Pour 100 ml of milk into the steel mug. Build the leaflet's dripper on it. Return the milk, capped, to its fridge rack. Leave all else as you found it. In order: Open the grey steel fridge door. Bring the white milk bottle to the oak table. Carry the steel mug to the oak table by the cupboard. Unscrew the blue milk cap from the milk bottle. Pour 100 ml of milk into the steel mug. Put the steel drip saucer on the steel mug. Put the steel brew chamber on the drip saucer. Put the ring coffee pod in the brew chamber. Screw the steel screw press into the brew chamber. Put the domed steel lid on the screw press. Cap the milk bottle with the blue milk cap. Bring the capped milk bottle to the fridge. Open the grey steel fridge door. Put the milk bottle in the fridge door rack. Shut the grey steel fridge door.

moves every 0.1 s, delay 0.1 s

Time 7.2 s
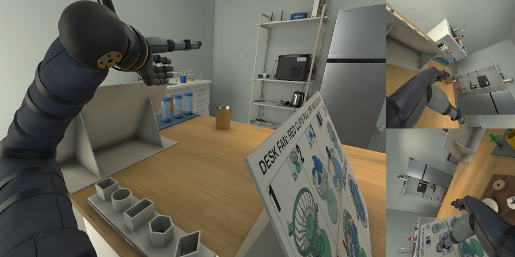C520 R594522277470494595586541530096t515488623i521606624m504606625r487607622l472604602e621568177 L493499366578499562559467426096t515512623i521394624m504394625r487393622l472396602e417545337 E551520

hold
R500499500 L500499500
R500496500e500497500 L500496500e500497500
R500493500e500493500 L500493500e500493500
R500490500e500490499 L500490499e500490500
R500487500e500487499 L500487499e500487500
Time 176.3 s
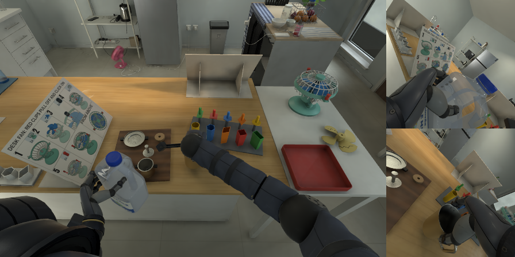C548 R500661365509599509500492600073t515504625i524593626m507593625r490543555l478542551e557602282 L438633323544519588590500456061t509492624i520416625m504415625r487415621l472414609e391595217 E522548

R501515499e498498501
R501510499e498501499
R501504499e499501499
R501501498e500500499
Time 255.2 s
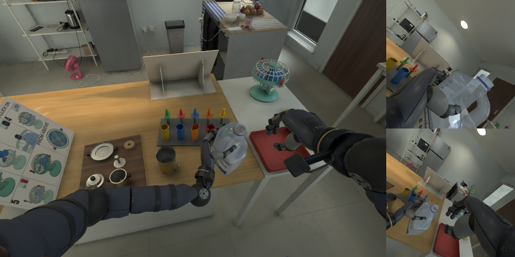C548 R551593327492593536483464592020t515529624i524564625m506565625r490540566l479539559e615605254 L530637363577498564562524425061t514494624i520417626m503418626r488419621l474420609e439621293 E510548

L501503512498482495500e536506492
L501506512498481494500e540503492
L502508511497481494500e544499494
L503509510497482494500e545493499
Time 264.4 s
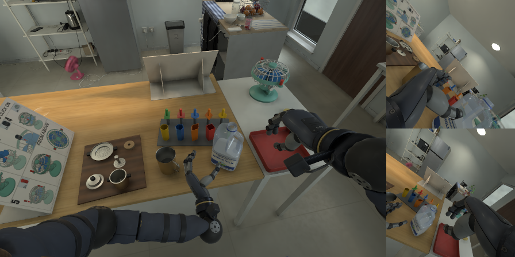C548 R551593327491593536483463591020t515529624i524564625m506565625r490540566l479539559e615606254 L506644345544496590590512457082t515502624i521405626m504405625r488404622l472403606e432626284 E510548

L457474502e454491495
L459474502e456485499
L459474501e457482500
L461476502e461481499
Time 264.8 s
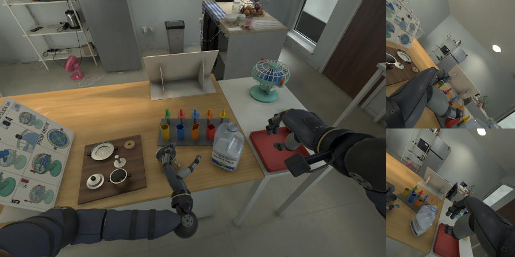C548 R552593327492593536483463591020t515529624i524564625m506565625r490540566l479539559e615606254 L488633346544496590589512457082t515502624i521405626m504405625r488404622l472403606e413620283 E510548

L475485501
hold
L500499500
hold
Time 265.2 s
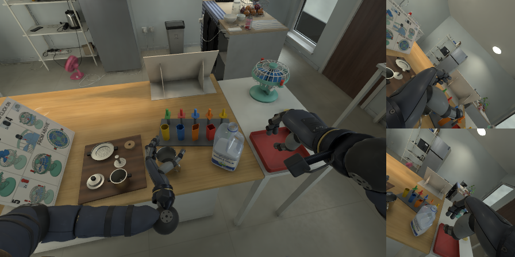C548 R552593327492593536483463591020t515529624i524564625m506565625r490540566l479539559e616606254 L480628346544495590590512457082t515502624i521405626m504405625r488404622l472403606e407617282 E510548

hold
L501499501
L502497502502501500500
L505493505503503500500e500501499
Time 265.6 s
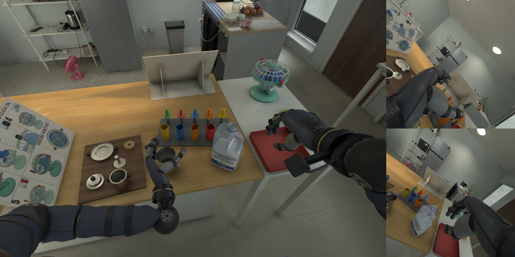C548 R552593327492593536483463591020t515529624i524564625m506565625r490540566l479539559e616606254 L480627346544495590590512457082t515502624i521405626m504405625r488404622l472403606e407617283 E510548

L508489508505505500500e500501498
L510484510507506500500e500501498
L512480511508507501500e500501499
L514477512510509502500e500501498
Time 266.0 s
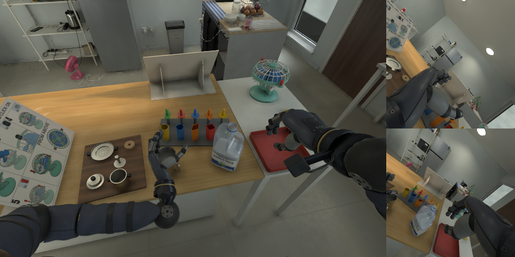C548 R552593327492593536483463591020t515529624i524564625m506565625r490540566l479539559e615606254 L484621350550488586586516452082t515502624i521405626m504405625r488404622l472403606e407618282 E510548

L516474513511510504500e500501498
L516473513512511506500e500502497
L517472512513511508500e500502497
L517473512514511510500e501502497
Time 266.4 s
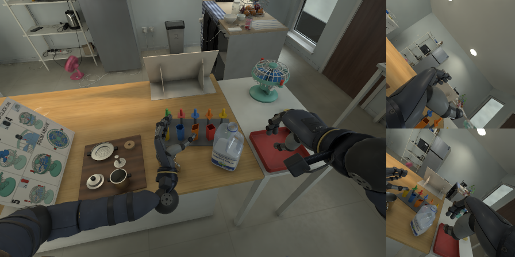C548 R552593327492593536483463591020t515529624i524564625m506565625r490540566l479539559e616605254 L492610355564478574576531443082t515502624i521405626m504405625r488404622l472403606e408618281 E510548

L516474512514510513500e501502496
L514478512513510517500e500502496
L512484513512509520500e499502496
L509491515511507523500e500502496
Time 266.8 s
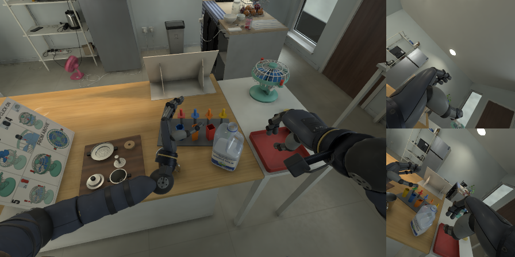C548 R552593327492593536483463591020t515529624i524564625m506565625r490540566l479539559e615606254 L499599360578481559558557442082t515502624i521405626m504405625r488404622l472403606e408619279 E510548

L505498518509504526500e500502495
L499506522507502528500e500502495
L491515526504500530500e500503494
L481522530501496531500e499503494
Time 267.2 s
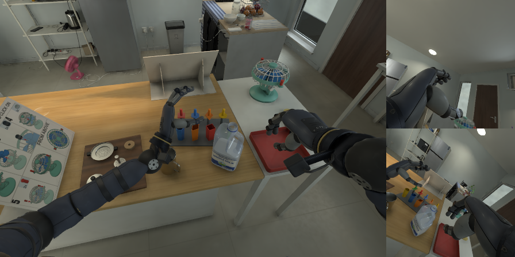C548 R552593327492593536483463591020t515529624i524564625m506565625r490540566l479539559e615606254 L500601368584506553527580447082t515502624i521405626m504405625r488404622l472403606e408620278 E510548

L470529533497493532500e499503494
L459534534494491532500
L448537534491488531500e500503493
L438538531489485530500e502504492
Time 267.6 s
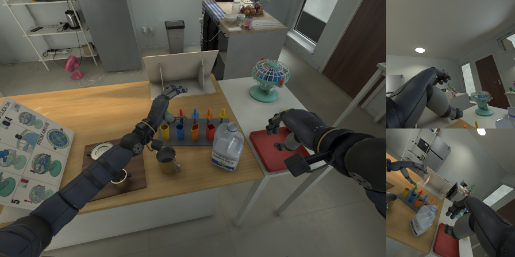C548 R552593327492593536483463591020t515529624i524564625m506565625r490540566l479539559e616605254 L485615383566546559494582443082t515502624i521405626m504405625r488404622l472403606e407621276 E510548

L428538526486483528500e503504492
L421537519485481526500e502504493
L417535511483480524500e502504493
L415532503482479522500e502504494
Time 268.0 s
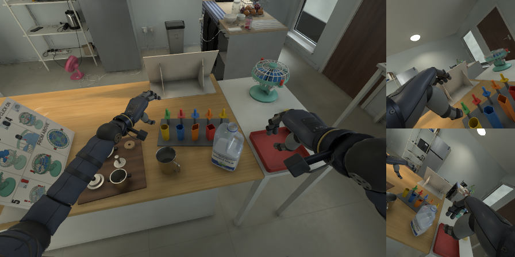C548 R552593327492593536483463591020t515529624i524564625m506565625r490540566l479539559e615606254 L452633393525578558481563424082t515502624i521405626m504405625r488404622l472403606e407622272 E510548

L416527495483479519500e502503495
L420524488483479516500e501503494
L425520482483480513500e501502496
L433516478484481511500e501502496
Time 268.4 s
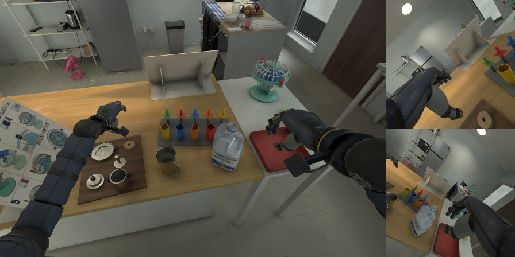C548 R552593327492593536483463591020t515529624i524564625m506565625r490540566l479539559e616605254 L415645389489592537494537407082t515502624i521405626m504405625r488404622l472403606e407623270 E510548

L442513476486482510500e501501496
L451511475488484508500e501501497
L460508477489487506500e501501497
L470505481491490504500e501501499
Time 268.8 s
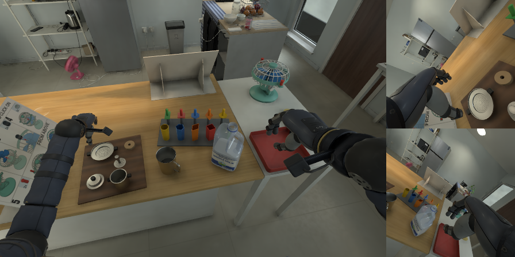C548 R552593327492593536483463591020t515529624i524564625m506565625r490540566l479539559e616606254 L390651377471595513515518403082t515502624i521405626m504405625r488404622l472403606e407623268 E510548

L479503486494492503500e500501499
L487502491496495502500e500501499
L494501495
hold
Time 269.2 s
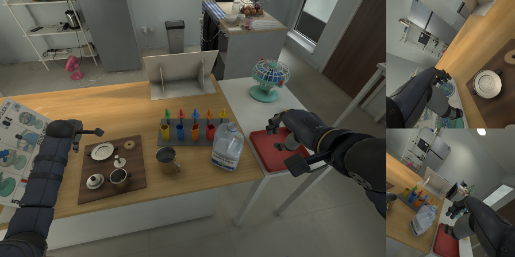C548 R552593327492593536483463591020t515529624i524564625m506565625r490540566l479539559e616605254 L381652371467594502524510404082t515502624i521405626m504405625r488404622l472403606e407623268 E510548

L500500500500500501500
hold
hold
Lm500501500
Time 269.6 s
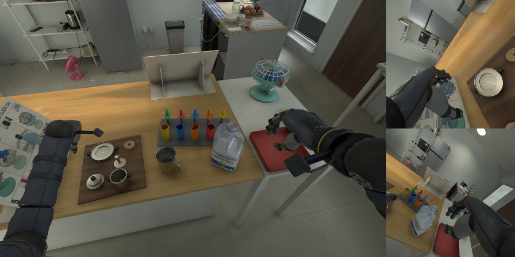C548 R552593327492593536483463591020t515529624i524564625m506565625r490540566l479539559e616605254 L381652371466594502524511404082t515502624i521405626m504405625r488404622l472403606e407623268 E510548

Lt500503501i498497500m500514498r500508500l500502501
Lt500506500i496493499m501539482r500534491l502520504
Lt500508499i495491498m502545463r501552468l506548493
Lt500507498m502533459r502542451l506554466
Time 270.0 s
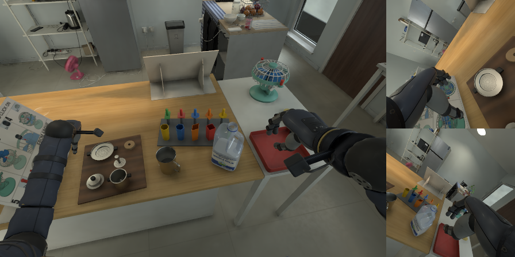C548 R552593327492593536483463591020t515529624i524564625m506565625r490540566l479539559e616605254 L381652371466594502524511404074t515506624i518399625m504435614r488429617l474418610e407623268 E510548

Lm501513472r501519461l503532451
Ll500507467
Lm500501494l500497486
Lm500500496r501500498l500499496
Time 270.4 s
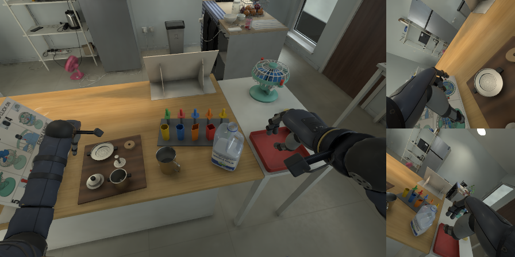C548 R552593327492593536483463591020t515529624i524564625m506565625r490540566l479539559e616605254 L381652371466594502524511404071t515512623i515395624m506457577r489460571l478461563e407623268 E510548

L500503502t500489502i499511502r501500495l501500497
L496517510t500482502i499518502
L494530517t500484501i500516501
L494536517t500488500i500511500
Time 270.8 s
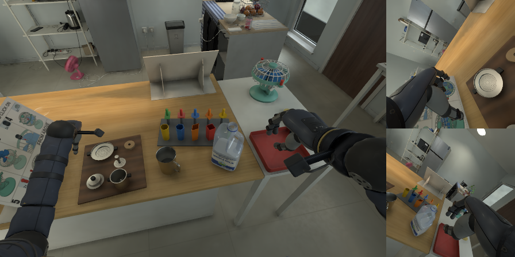C548 R552593327492593536483463591020t515529624i524564625m506565625r490540566l479539559e615605255 L380657374466594502524510404051t515499625i515409626m506457575r490460567l479461560e408623272 E510548

L496536512t500488500i500511500
L498534505t500486500i500511500
L500529501t500488500i500511500
L501517499t501495499i501506499m500500499l500500499
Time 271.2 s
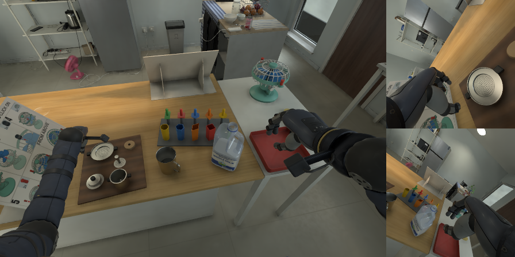C548 R552593327492593536483463592020t515529624i524564625m506565625r490540566l479539559e616605254 L378672378466594501525510404028t515483625i515423626m506457575r490460566l479461560e412623274 E510548

L501505499500500500500t502481496i503521495m501500497r500500498l500500498
L500500500t500501500i500502500m501500500r500499500l500500499
Lt501487497i501513497m500500499r500499499l500500499
L499502500t499507502i498492502m500500502r500500501l500500501
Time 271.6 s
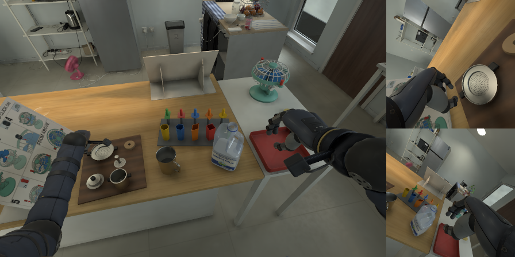C548 R552593327492593536483463591020t515529624i524564625m506565625r490540566l479539559e616605254 L379674378466594501525510404012t516473623i516435624m507457573r490460565l479461559e412624275 E510548

L499510500
L498517500
L499519500
L499516499
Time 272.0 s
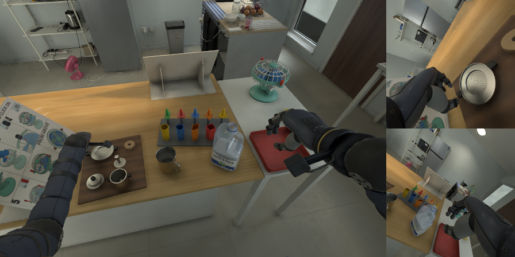C548 R552593327492593536483463591020t515529624i524564625m506565625r490540566l479539559e616605254 L378679378466594501525510404019t515477625i515430625m507457575r490460566l479461560e413624276 E510548

L499513499501499500500
L499509499
hold
L501501500
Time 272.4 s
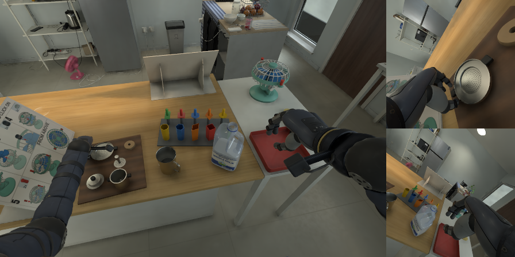C548 R552593327492593536483463591020t515529624i524564625m506565625r490540566l479539559e616605254 L378684378466594502525511404020t515478625i515429625m507457575r490460566l479461560e414624276 E510548

hold
hold
Lt501493500i500505500
hold
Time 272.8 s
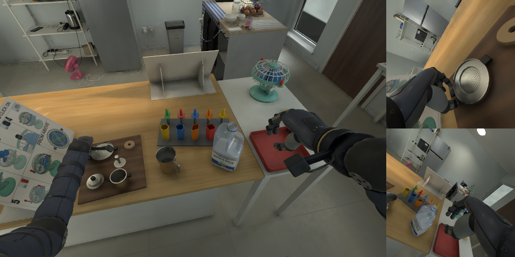C548 R552593327492593536483463591020t515529624i524564625m506565625r490540566l479539559e616605254 L378684378466594502525511404020t514478625i515429625m507457575r490460566l479461560e414624277 E510548

Lt501493500i500505500
Lt500494500i500505500
Lt500495500i500505500
Lt500494500i500505500
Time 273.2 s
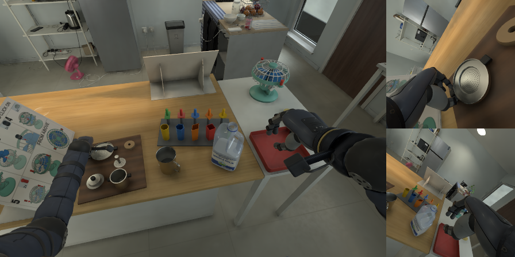C548 R552593327492593536483463591020t515529624i524564625m506565625r490540566l479539559e616605254 L378684378466594502525511404008t515470625i515436626m507457575r490460566l479461560e414624277 E510548

Li501506500
Lt501489497i502510497m500500499r500500499
Lt503473489i505525489m500500497r500500497l500500498
Lt506460478i508538478l501500497
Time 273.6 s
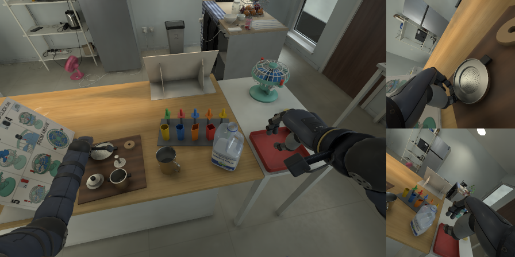C548 R552593327492593536483463591020t515529624i524564625m506565625r490540566l479539559e615605254 L378684378466594502525511404004t515467625i516439626m507457574r490460566l479461559e414624277 E510548

Lt505462479i508536479m500500497r500500497
Lt504470485i506530485m500500497r500500497l501499497
Lt502478491i504522490m500500497
Lt502481493i503519492m500500497r500500497l500500498
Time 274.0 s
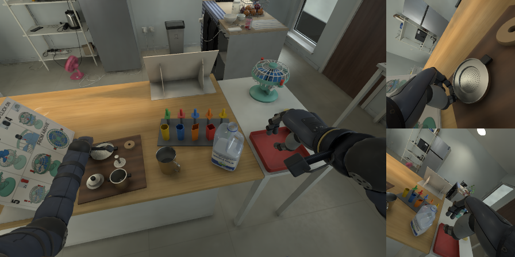C548 R552593327492593536483463591020t515529624i524564625m506565625r490540566l479539559e616605254 L378685378466594502525511404003t515466624i516440625m507456570r491460561l479460556e414624276 E510548

Lm500500497r500500497l500500498
L500496500m500500497l500500498
L500482500m500500497r499499498l500499498
L503468500500502499500
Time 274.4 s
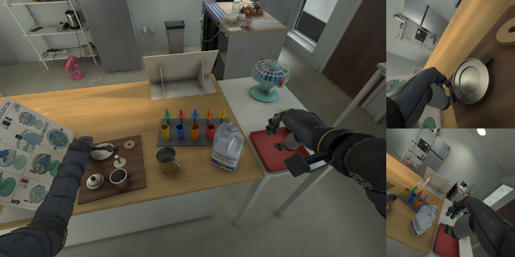C548 R552593327492593536483463591020t515529624i524564625m506565625r490540566l479539559e616605254 L378683377466594502525511404003t515467624i515439625m507456566r491460558l479460553e414624276 E510548

L511460498500506499500t503478492i504521492m500500497r500499498l500499498
L520458497500510499500t502480493i503519493m500499498r500499499
L528459497500514498500t503476490i504523490l500499499
L533461497500515497500t504472488i505527488r499498499
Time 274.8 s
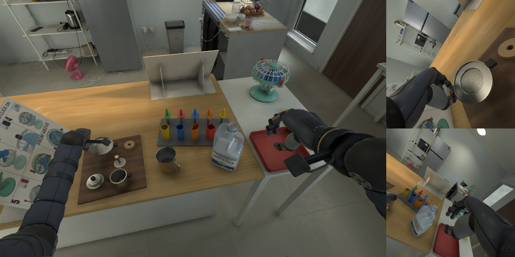C548 R552593327492593536483463591020t515529624i524564625m506565625r490540566l479539559e616605254 L384666377468594506515511402004t515466624i516439625m507456563r490459557l478459551e408623270 E510548

L539466496499516497500t504468485i504531484
L543472496499516498500t508465483i503534481
L547478496499516498500t510461479i507537478
L549483495499516497500t510460478i508538477
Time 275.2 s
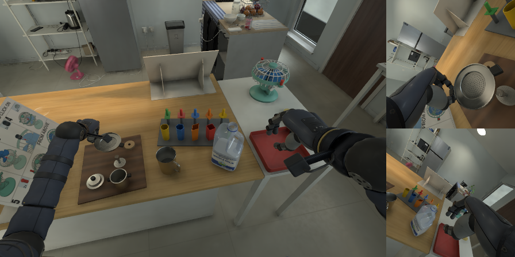C548 R552593327492593536483463591020t515529624i524564625m506565625r490540566l479539559e616605254 L401653376472595512492511401003t513466624i516440625m507455563r490457556l478458551e405622268 E510548

L550486495500516497500
L550488495500515497500
L550491495499515497500
L550493495499515497500t506463481i507535480m500500499
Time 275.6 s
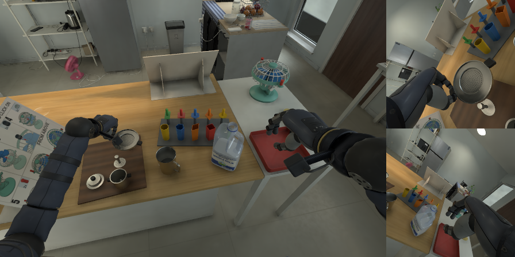C548 R552593327492593536483463591020t515529624i524564625m506565625r490540566l479539559e616605254 L423647374479596517470511405003t515466624i516440625m507455563r490457556l478458551e407623269 E510548

L551495496499515498500t506462479i508537478
L551497495499516498500t506463481i508535480
L551499495499516497500t505470486i505529486m500499499r500499499l500500499
L548502496499514497500t504477491i504522491
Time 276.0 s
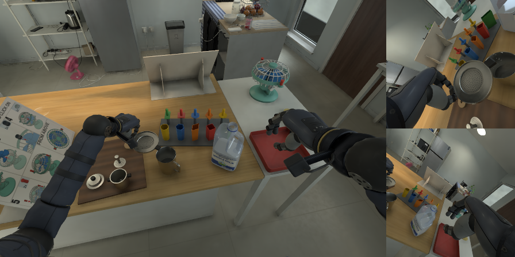C548 R552593327492593536483463591020t515529624i524564625m506565625r490540566l479539559e615605254 L445645372486597520449511414003t515466624i516440625m507455562r490457556l478458551e410623273 E510548

L538510497499509498500t503481493i503519493
L525516498500504499500
L512512498m500500501
L503504499l500500501
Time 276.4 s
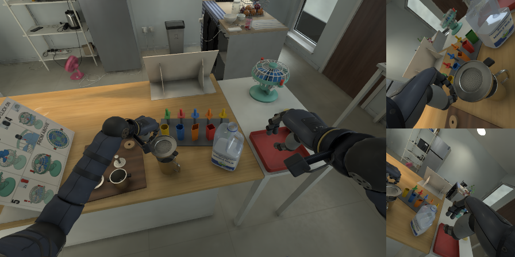C548 R552593327492593536483463591020t515529624i524564625m506565625r490540566l479539559e615605254 L460650371490597521440511421004t516466624i515439625m507454561r490457555l478458550e415625274 E510548

hold
hold
L499507500499500500500
L498514499498500499500
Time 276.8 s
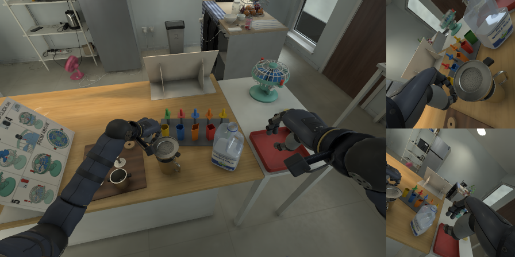C548 R552593327492593536483463591020t515529624i524564625m506565625r490540566l479539559e616605254 L460650371490597521440511421004t516466624i515439625m507454562r490456555l477458551e415625274 E510548

L498517498498500499500
L498516499498500499500
L499512499
L499508500
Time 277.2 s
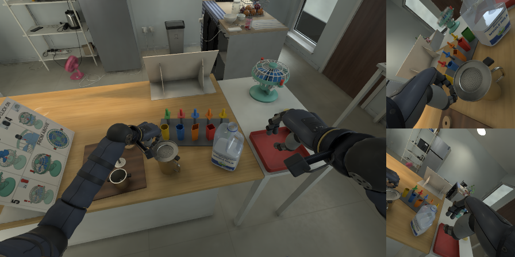C548 R552593327492593536483463591020t515529624i524564625m506565625r490540566l479539559e616605254 L459657370492598518440509420004t516466624i515439625m507454562r490456555l477458551e415626273 E510548

L500507499
L500507500
L500504500
hold
